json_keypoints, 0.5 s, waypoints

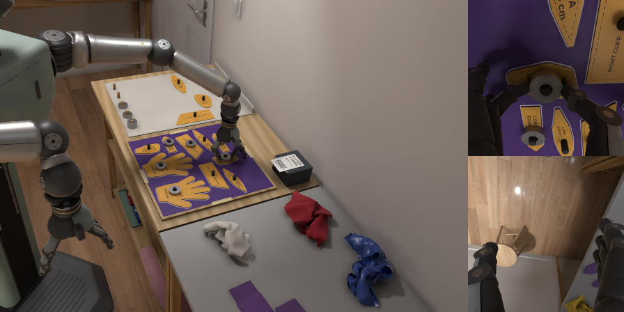R 491 -301 339, 0 0 -100, 50 87 0, 126, tips 0 -75 145, 23 74 147, 0 74 147, -23 74 147. L 580 537 36, 0 0 -100, -78 -63 0, 37, tips 0 28 145, 23 -78 145, 0 -27 146, -23 -77 145. Base. Camera 972 -829 1197, -20 75 -63, 94 33 10
{"right": {"points": [491.4, -300.8, 458.6, 454.6, -364.2, 338.8, 527.4, -237.5, 338.5], "thumb": [0.0, -75.3, 145.1], "index": [23.0, 73.6, 146.7], "middle": [0.0, 73.6, 146.7], "ring": [-23.0, 73.6, 146.7]}, "left": {"points": [580.1, 537.3, 155.8, 557.8, 519.4, 35.9, 602.1, 555.2, 35.8], "thumb": [0.0, 28.1, 144.5], "index": [23.0, -78.0, 145.2], "middle": [0.0, -26.6, 146.0], "ring": [-23.0, -77.1, 144.7]}, "base": [0.0, 0.0, 0.000]}

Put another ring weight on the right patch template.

{"right": {"points": [491.1, -300.8, 458.7, 454.4, -364.2, 338.9, 527.2, -237.5, 338.5]}, "left": {"points": [579.8, 536.7, 154.0, 558.0, 519.0, 34.0, 601.8, 554.4, 34.1], "thumb": [0.0, 29.1, 144.5], "index": [23.0, -78.2, 145.2], "middle": [0.0, -26.8, 146.1], "ring": [-23.0, -77.7, 144.8]}}
